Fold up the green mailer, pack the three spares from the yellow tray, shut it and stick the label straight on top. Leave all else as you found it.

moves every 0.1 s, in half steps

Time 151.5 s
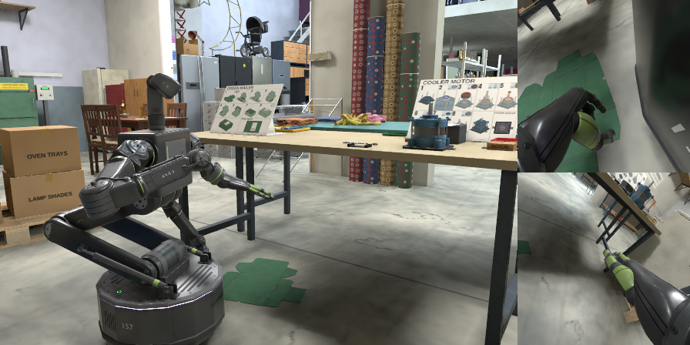C510 R485587561516598505593483532030t556604574i526643597m504653602r482645597l460623585e392564512 L434728718485597483404489525023t516479623i516427624m506455563r490457556l478458551e386614721

L507500510511510485500e497502488
L505500510513510487500e497502490
L505500508511508487500e497502492
L505500508509506489500e497502492
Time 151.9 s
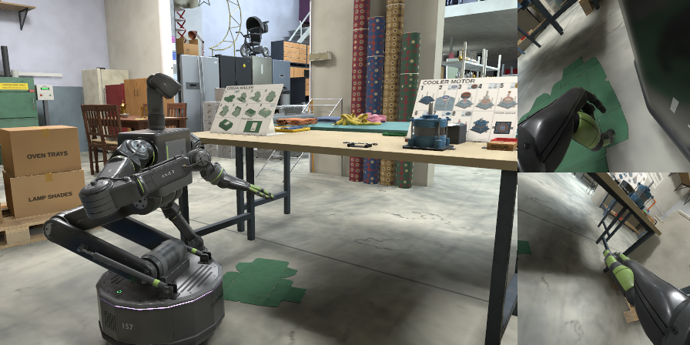C510 R485587561516598505593483532030t556604574i526643597m504653602r482645597l460623585e392564512 L435728721494600492405497531023t516479623i516427624m506455563r490457556l478458551e386614719

L505500510509504491500e498502494
L503500510510504493500e498500494
L501500508508504495500e498500496
L502500504506502496500e500500496
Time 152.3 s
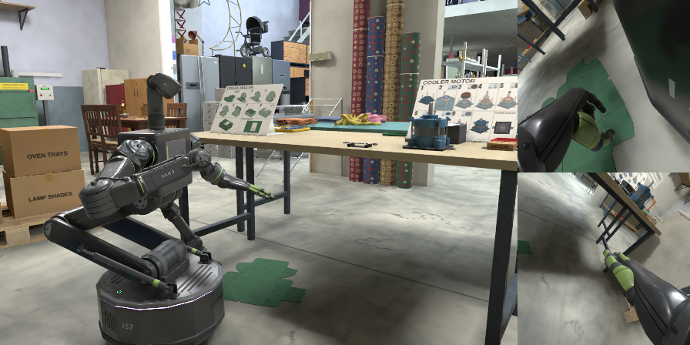C510 R485587561516598505593483532030t556604574i526643597m504653602r482645597l460623585e392564512 L436728723498600498406499533023t516479623i516427624m506455563r490457556l478458551e385614718

L502500502504502496500
hold
hold
L498506500t500501500i500499500
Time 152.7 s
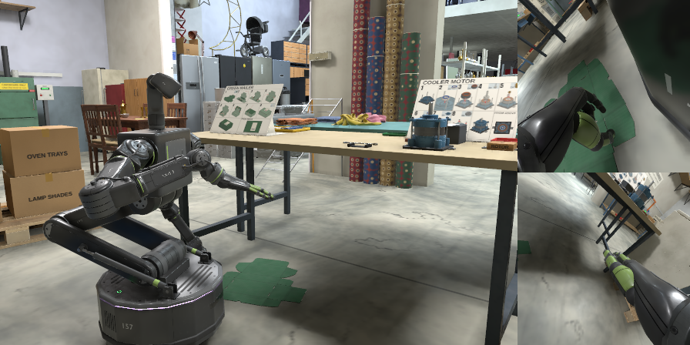C510 R485587561516598505593483532030t556604574i526643597m504653602r482645597l460623585e392564512 L436728723500600500406500534023t516479623i516427624m506455563r490457556l478458551e385615717

L496512498t500506501i500494501m500500503r500501502l500501501
L494514496t499516502i499485502m500501506r500501504l501501503
L494514496t499521501i499480501m500503509r500502508l501502507
L494514496502502502500t499517500i499484500m500501508r500501505l500501504
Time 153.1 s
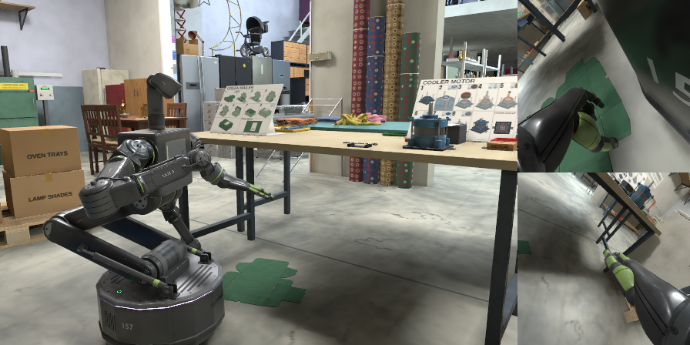C510 R485587561516598505593483532030t556604574i526643597m504653602r482645597l460623585e392564512 L435731722500600500406500534049t515497625i515408626m506458571r490459562l479460556e388616715

L496514496i500492499
L494514496t500503500r500500502l500500502
L496512496
L498508498m500500501
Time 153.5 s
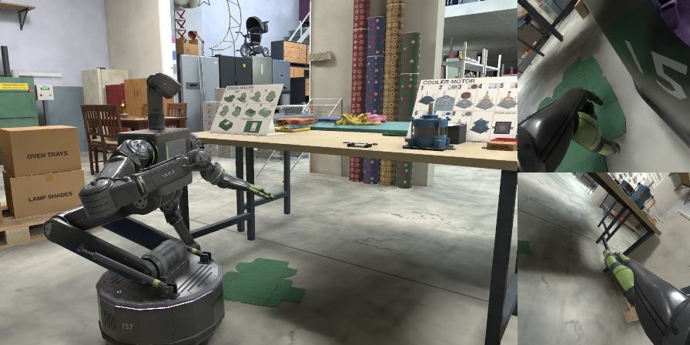C510 R485587561516598505593483532030t556604574i526643597m504653602r482645597l460623585e392564512 L434734721500600501406500535057t515503624i515404625m506457574r490459564l478460558e391618713

Lr500501502l500500501
hold
hold
Lt500496500i500506500
L500498500
